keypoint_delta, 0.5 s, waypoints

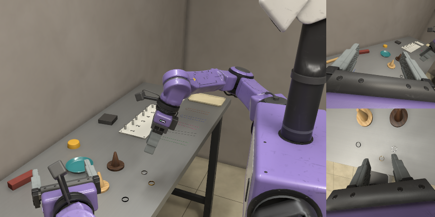R -23 550 900, -34 94 -7, 6 9 99, 49. L -199 432 588, -38 7 92, 92 0 38, 94. Camera 683, 1 43 90, 100 -3 0

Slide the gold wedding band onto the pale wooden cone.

R473589476582521520584508512 L500500500
